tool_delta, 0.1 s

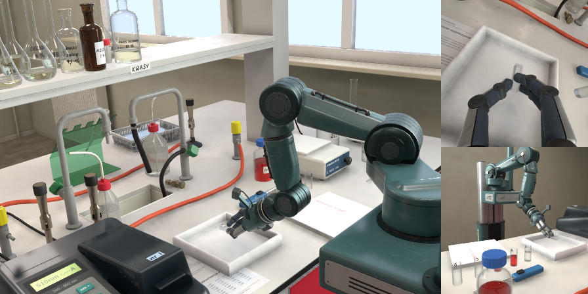R -4 630 1165, -62 58 53, 44 -31 84, 4, tips 0 -9 122, 10 6 121, -10 12 124. Camera 688, -2 33 94, 100 5 0

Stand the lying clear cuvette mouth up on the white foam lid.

R500501499500500500496t500501500i500501501m500495498
